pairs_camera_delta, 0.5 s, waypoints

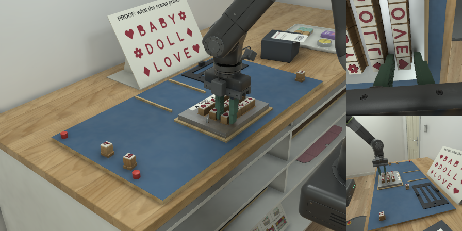R 137 2 1129, 4 87 49, 74 30 -60, 29. Camera 604, -4 -87 -48

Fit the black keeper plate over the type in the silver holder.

position x=-1 y=-39 z=-13 rotation rx=-0.1 ry=-1.7 rz=-1.0 grip=-1
